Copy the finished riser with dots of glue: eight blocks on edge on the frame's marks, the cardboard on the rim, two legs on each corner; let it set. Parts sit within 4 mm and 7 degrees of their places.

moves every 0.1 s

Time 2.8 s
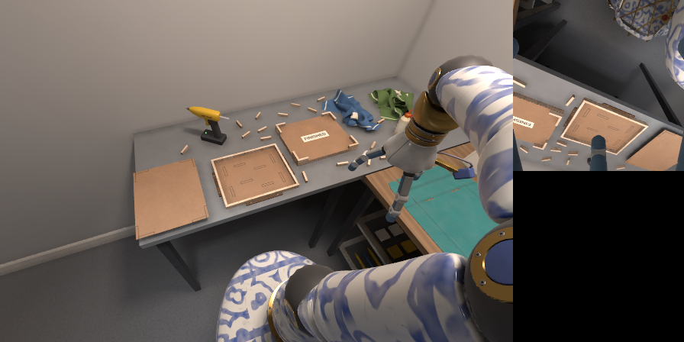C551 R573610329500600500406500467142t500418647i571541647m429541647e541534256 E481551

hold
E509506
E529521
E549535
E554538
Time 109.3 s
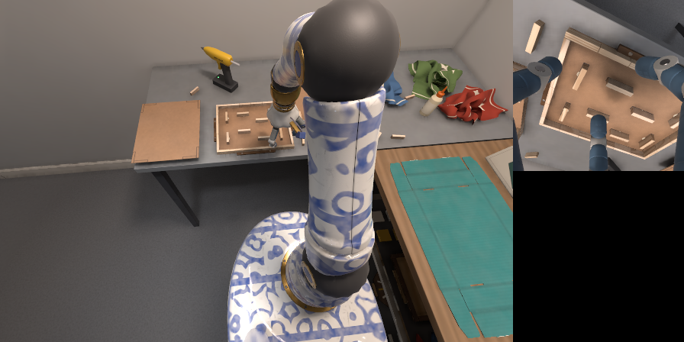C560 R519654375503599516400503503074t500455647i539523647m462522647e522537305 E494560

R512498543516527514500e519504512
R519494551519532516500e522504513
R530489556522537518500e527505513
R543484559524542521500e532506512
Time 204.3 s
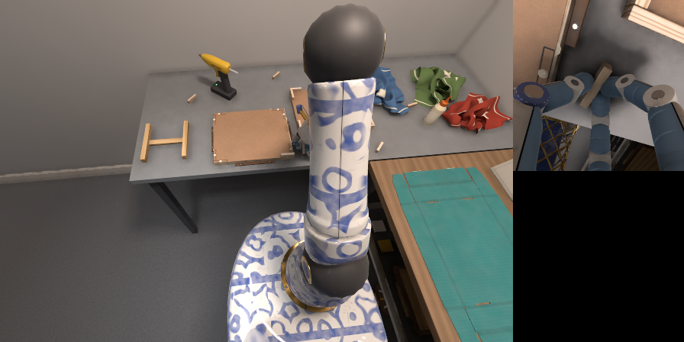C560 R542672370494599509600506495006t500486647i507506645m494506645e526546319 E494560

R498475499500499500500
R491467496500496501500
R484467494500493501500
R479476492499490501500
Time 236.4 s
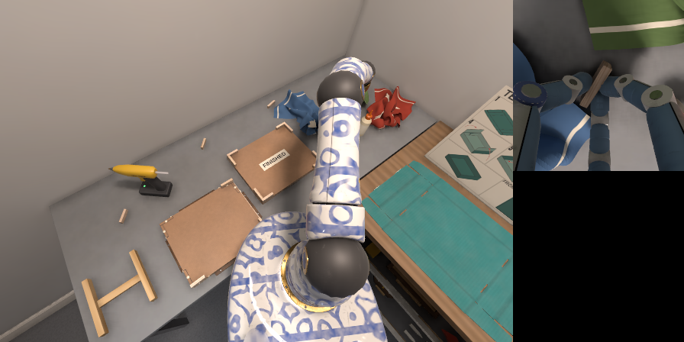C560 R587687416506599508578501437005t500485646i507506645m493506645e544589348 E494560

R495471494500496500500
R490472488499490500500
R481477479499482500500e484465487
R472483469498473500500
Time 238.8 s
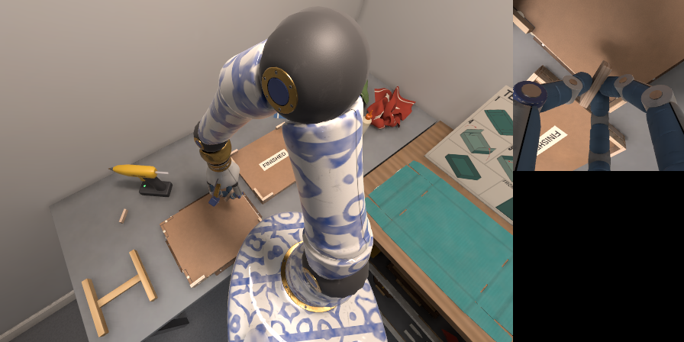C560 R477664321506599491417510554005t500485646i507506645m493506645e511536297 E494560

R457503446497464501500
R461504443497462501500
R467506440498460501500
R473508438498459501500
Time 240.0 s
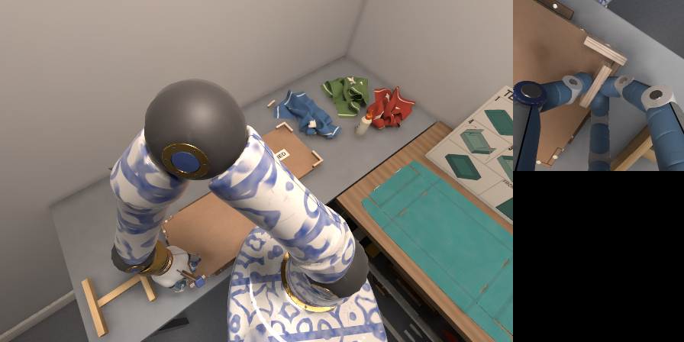C560 R453677270514599497420509441005t500485646i507506645m493506645e485547288 E494560

R500500500
hold
R499500500
R494503499499501501500
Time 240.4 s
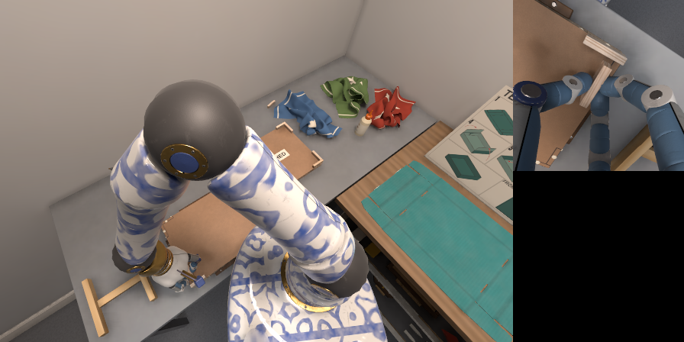C560 R452677270514599497420509441005t500485646i507506645m493505645e485547288 E494560

R489507497498501502500
R491511497498500501500
R497513498
R501512498
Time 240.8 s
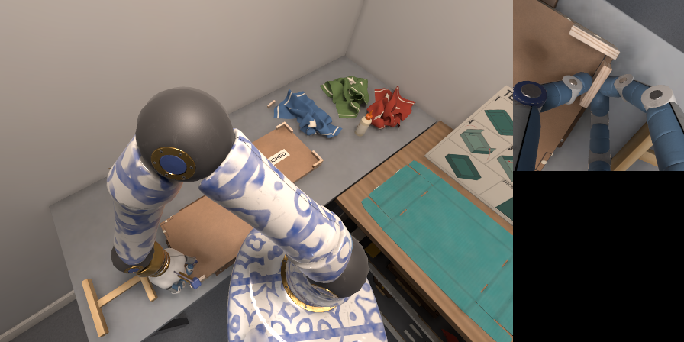C560 R449681269513599494420507441005t500485646i507506645m493505645e481550289 E494560

R502509498
R501505499
Rt500504498i497497498m502497498
Rt500501499i499499499m501499499
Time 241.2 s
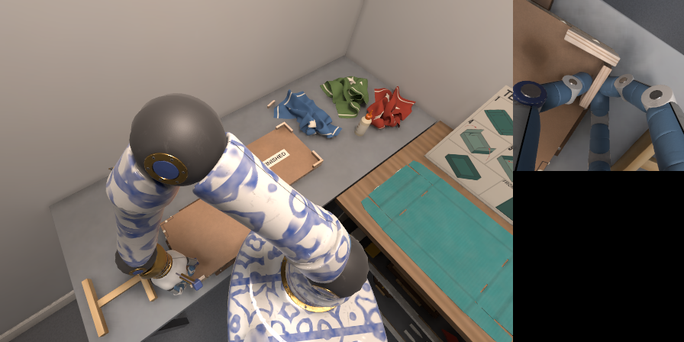C560 R450684268512599494420507441006t500484646i507506645m493506645e479552289 E494560

Rt500499500i501500500m499500500
Rt500499500i501501500m499501500
Rt500498500i502501500m498501500
Rt500498500i502501500m497502500
Rt500494500i507504500m492504501
Rt500493500i509504501m487506502
Rt500493500
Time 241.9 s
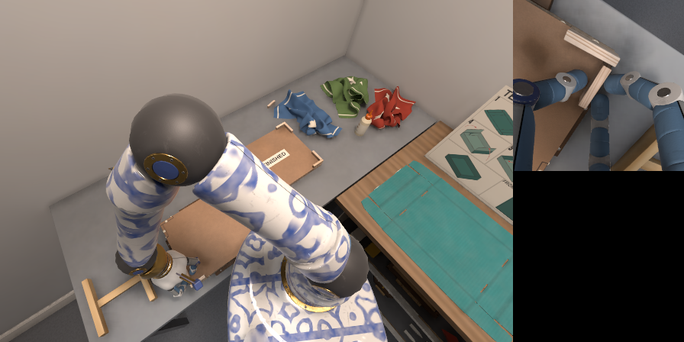C560 R450684268512599494420507441020t500478646i513509645m487509646e479552289 E494560

Rt500498500i505502501m494502501
Rt500502500i503501501
hold
hold
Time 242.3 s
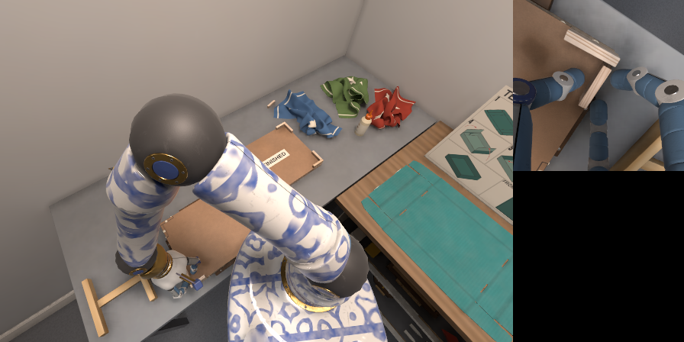C560 R450684268512599494420507441028t500477646i518511647m481511647e479552289 E494560

hold
R500487500
R499476501500501500500
R493472504500503501500
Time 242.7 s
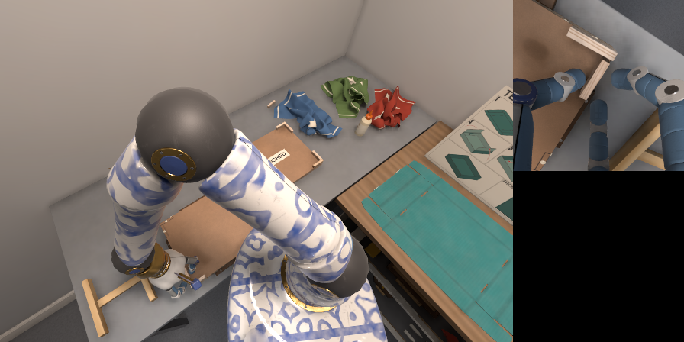C560 R450679268512599494419507441028t500478646i519511647m481511647e483549289 E494560

R483477509500506500500
R468487518500510500500
R456495526500514500500
R447500534501518501500
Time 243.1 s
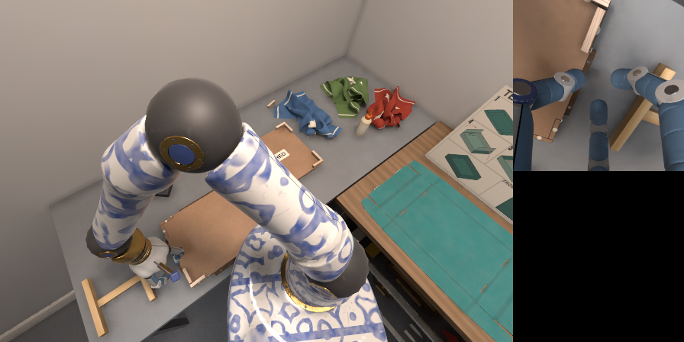C560 R437673275511599493412506453028t500478646i519511647m481511647e483550292 E494560

R444501539501520501500
R444501543502520501500
R446501546503519502500
R448501548504518503500
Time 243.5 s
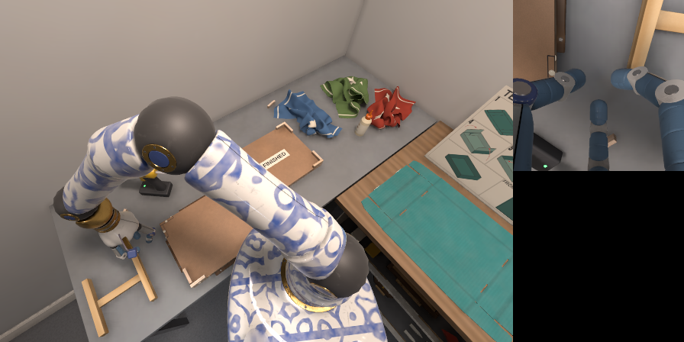C560 R414673292509599492402507479028t500478646i519511647m481511647e474562297 E494560

R450501549504518503500
R452501547505517503500
R455502543505514504500
R465501533505510504500
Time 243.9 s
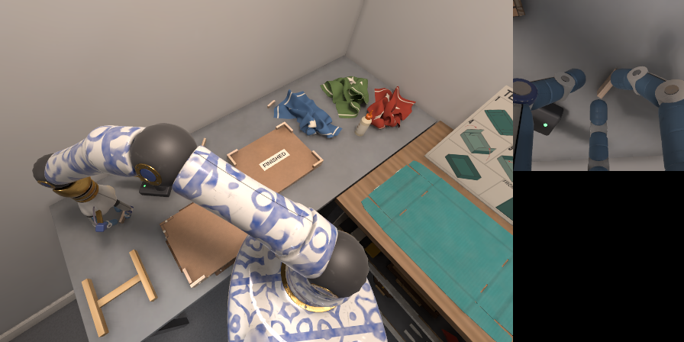C560 R394673312504600496400504503028t500478646i519511647m481511647e464578301 E494560

R477501522504506503500
R489500510503503502500
R496500503
hold
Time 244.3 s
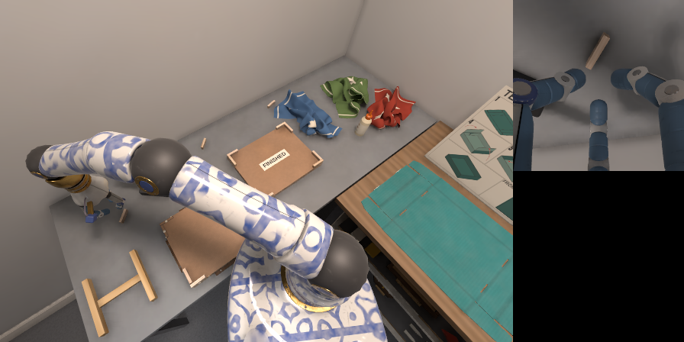C560 R387673318502600500400502509028t500478646i519511647m481511647e461585300 E494560

hold
R501511497
R502521494
R502526493
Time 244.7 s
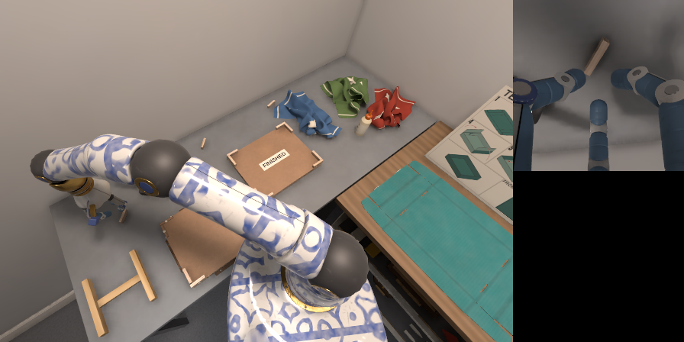C560 R388678317501600500400501509028t500478646i519511647m481511647e461586300 E494560

R502525495
R502522497
R501518498
R500510499
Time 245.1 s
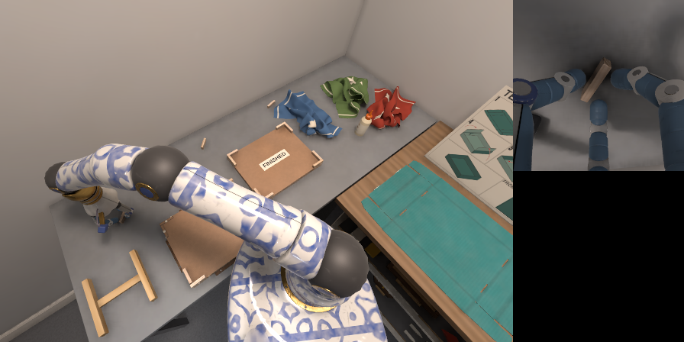C560 R388687315501600500400501509028t500478646i519511647m481511647e460590300 E494560

R500503500
hold
Rt500502500i497498500m502498500
Rt500505500i496497500m504497500
